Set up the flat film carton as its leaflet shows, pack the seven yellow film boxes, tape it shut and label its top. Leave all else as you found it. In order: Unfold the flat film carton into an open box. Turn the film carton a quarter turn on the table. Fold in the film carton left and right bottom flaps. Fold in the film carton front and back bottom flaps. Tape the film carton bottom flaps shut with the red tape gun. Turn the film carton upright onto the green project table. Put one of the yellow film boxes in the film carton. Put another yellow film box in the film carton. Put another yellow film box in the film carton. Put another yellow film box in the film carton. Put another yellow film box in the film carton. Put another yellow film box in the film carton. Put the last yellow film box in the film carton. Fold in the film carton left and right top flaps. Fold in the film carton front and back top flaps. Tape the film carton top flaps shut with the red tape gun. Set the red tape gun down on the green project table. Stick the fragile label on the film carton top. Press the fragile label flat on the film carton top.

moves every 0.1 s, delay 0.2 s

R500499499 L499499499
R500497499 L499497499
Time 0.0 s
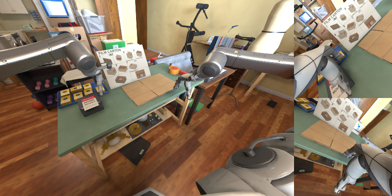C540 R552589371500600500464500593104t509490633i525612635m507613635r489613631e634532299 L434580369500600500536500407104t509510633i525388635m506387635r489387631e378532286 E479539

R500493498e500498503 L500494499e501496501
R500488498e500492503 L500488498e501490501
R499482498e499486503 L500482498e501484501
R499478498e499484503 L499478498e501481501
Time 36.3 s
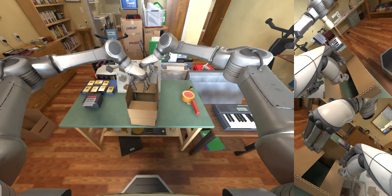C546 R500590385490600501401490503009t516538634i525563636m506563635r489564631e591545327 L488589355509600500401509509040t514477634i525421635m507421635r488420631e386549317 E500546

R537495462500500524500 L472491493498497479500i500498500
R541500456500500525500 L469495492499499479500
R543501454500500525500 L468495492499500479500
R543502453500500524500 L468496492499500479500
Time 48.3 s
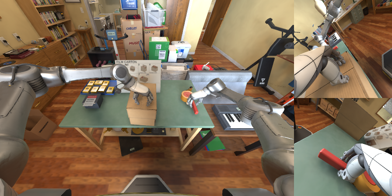C546 R593658382500600494400500507016t515531634i526563635m506563635r488563632e615582307 L493614348500600500400500504042t514477634i525420635m506418635r488416631e390552320 E500546

R464469497486514504500t506541481
R463468501485516505500t505541481
R464469504484518506500t505541480r501492497
R467469508483518508500t505541481
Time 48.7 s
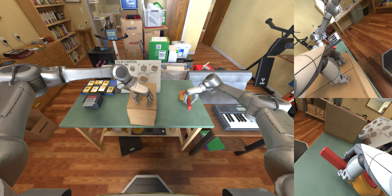C546 R579647380493596474404500527016t515532634i524564636m507563636r488562632e616577308 L493614349500600500400500504042t514477634i525419635m506418635r488416631e390552320 E500546

R471471511484518509500t505541481
R474472514485518509500t505541481
R477473515486518510500t505541481
R479474515486518511500t505541481m499486493r500491496
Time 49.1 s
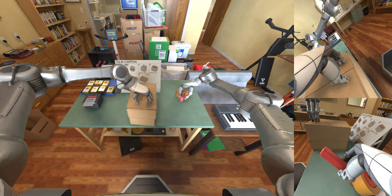C546 R567634384473586457414499551016t515532634i524564636m507563636r489562632e610576313 L493614348500600500400500504042t514477634i525419635m506418635r488416631e390552320 E500546

R481476515487517511500t505541481
R486478514488517512500t505541481
R491480514488518513500t505541481
R497483514489518514500t505541481
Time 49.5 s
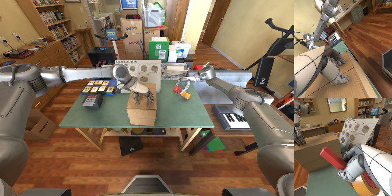C546 R558624391449570450429499571016t515531634i524564636m506563636r489562632e606578315 L493614348500600500400500504042t514477634i525419635m506418635r488416631e390552320 E500546

R500484513491518514500t505541481
R502485512491518515500t504541481
R503486511491518515500t504541481
R505489508492518516500t504541481
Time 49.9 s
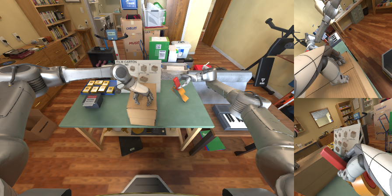C546 R557617397425550457450499587016t515531634i524564636m506563636r489562632e607582313 L493614348500600500400500504042t514477634i525419635m506418635r488416631e390552320 E500546

R508491504494518516500t504541481
R511494500496518517500t504541481
R511494498497518517500t504541481
R506490498498516515500t504541481
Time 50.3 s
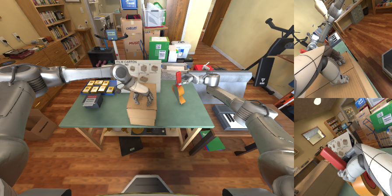C546 R560613401407526475473499596016t515531634i524564636m506563635r489562632e614590304 L493614348500600500400500504042t514477634i525419635m506418635r488416631e390552320 E500546

R499482499500514513500t504541481
R487471500503511509500t504541481i497475488
R477462501505508505500t504541481
R471454502506506503500t504541481
